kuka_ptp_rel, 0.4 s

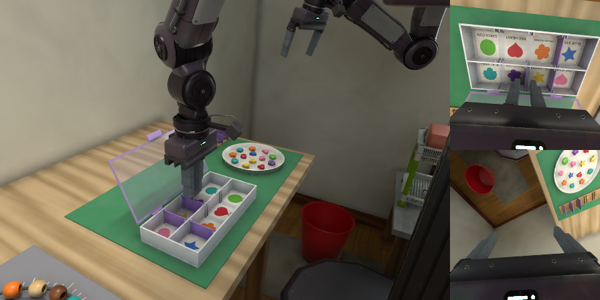R joints 0 13 -34 133 2 -114 49, 377 -74 1066, 26 -4 -96, 25 97 2, 110. L joints 70 77 -116 97 -44 -10 116, 336 445 841, 0 0 -100, -15 99 0, 18. Torso joints 872. Camera -19 819 1169, 54 -73 -42, -79 -61 3

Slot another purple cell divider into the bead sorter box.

R: PTP_REL {A1 0.12, A2 -0.15, A3 0.09, A4 -0.12, A5 0.01, A6 -0.10, A7 -0.13}
L: PTP_REL {A1 2.29, A2 -5.15, A3 2.89, A4 7.41, A5 -7.20, A6 -5.03, A7 11.63}
